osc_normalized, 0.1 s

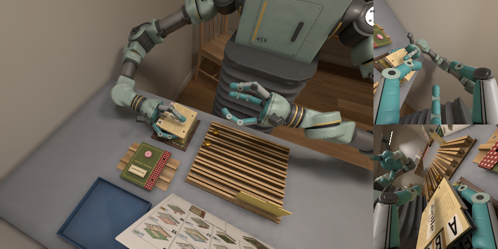R 442 -186 61, -7 97 -22, 1 -22 -98, 65, tips 0 -41 147, 35 21 146, -35 20 146. L 383 -46 216, 7 -100 -2, 0 -2 100, 65, tips 0 41 147, 35 -20 147, -35 -20 147. Base. Camera 770 4 588, -53 -26 -81, -47 88 2

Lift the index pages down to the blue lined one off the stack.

[0.000, 0.001, 0.004, 0.008, 0.001, 0.000, 0.10, 0.000, 0.000, 0.000, 0.000, 0.000, 0.000, 0.000, 0.000, 0.000, 0.000, 0.000, 0.000, 0.000, 0.000, 0.000, 0.09, 0.000, 0.000, 0.000, 0.000, 0.000, 0.000, 0.000, 0.000, 0.000, 0.000, 0.000, 0.000]
